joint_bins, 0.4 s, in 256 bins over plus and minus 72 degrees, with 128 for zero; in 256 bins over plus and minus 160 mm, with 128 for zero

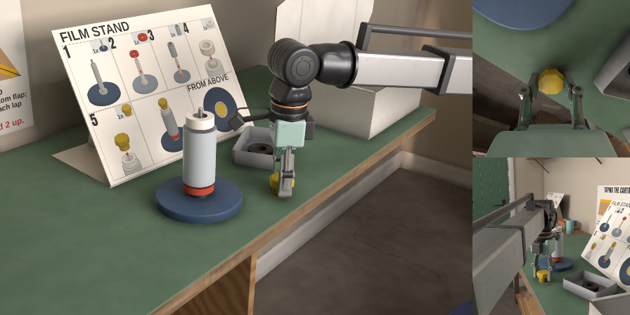R joints 31 97 175 177 0 -96 -164, 744 -412 24, 0 0 -100, -73 -68 0, 43. Torso joints 567. Camera 1571 82 522, -73 -53 -43, -60 80 4

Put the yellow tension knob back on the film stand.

128 133 132 132 128 123 128 94 128
